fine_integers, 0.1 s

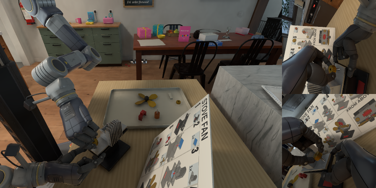R 539 -62 85, 15 97 -18, 99 -15 -1, 29, tips 13 18 124, 13 78 125, 6 45 63, -10 43 56, -22 41 51. L 539 -59 133, 33 30 -89, -69 73 -2, 8, tips 16 -31 124, 16 -63 125, 6 -46 62, -10 -43 56, -22 -42 51. Base. Camera 801 -249 497, -37 74 -56, 90 45 -1
53890,-6166,8474,-14622,-12479,-12188,2860,1333,1777,12418,1341,7800,12505,649,4474,6276,-994,4297,5570,-2169,4133,5123,53898,-5926,13269,-10023,25048,2149,789,1633,-3149,12437,1640,-6317,12525,647,-4558,6235,-1017,-4263,5619,-2204,-4203,5115,0,0,0

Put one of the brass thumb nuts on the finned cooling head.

53882,-6318,8385,-14636,-12496,-12179,1316,1402,5178,11336,1913,4305,11420,651,4477,6267,-1007,4327,5544,-2106,4060,5140,53936,-6034,12814,-9982,24987,2187,0,1808,-4726,11972,1823,-4822,12024,649,-4561,6227,-1051,-4213,5571,-2166,-4207,5118,4,-3,0
